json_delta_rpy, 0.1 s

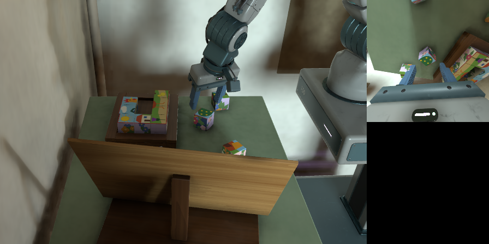R 484 69 81, 11 -27 -96, 93 37 0, 62. Camera 614 897 612, -7 -81 -58, -100 7 3

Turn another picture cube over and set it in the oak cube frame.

{"arm": {"position": {"x": 0.0, "y": -1.2, "z": -4.5}, "rotation": {"roll": 3.2, "pitch": 2.0, "yaw": 7.6}}}
